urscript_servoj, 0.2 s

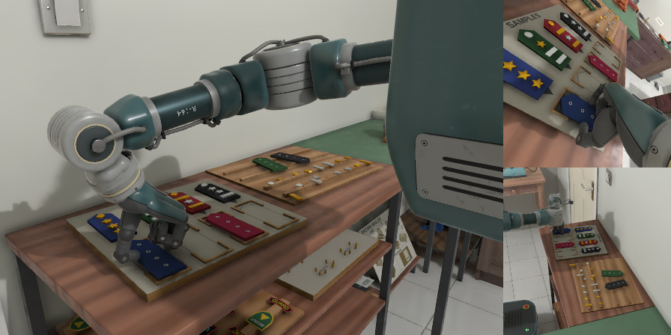R joints 82 -13 -100 73 -99 110 -3, 442 165 868, 2 12 -99, 0 -99 -12, 26, tips 17 19 107, 17 75 108, 6 45 63, -10 43 56, -22 42 51. Torso joints 682. Base. Camera -37 399 1175, 70 -65 -30, -68 -73 -1
servoj([1.4245, -0.2272, -1.7384, 1.2712, -1.7197, 1.9201, -0.0459])
rq_move(186)
set_thumb([0.017, 0.019, 0.107])
set_index([0.017, 0.075, 0.108])
set_middle([0.006, 0.045, 0.063])
set_ring([-0.010, 0.043, 0.056])
set_little([-0.022, 0.042, 0.051])
set_torso([0.682])
set_base([0.000, 0.000, 0.0000])

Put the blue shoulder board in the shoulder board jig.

servoj([1.4190, -0.2350, -1.7411, 1.2678, -1.7217, 1.9405, -0.0415])
rq_move(227)
set_thumb([0.017, 0.029, 0.104])
set_index([0.018, 0.064, 0.104])
set_ring([-0.010, 0.044, 0.055])
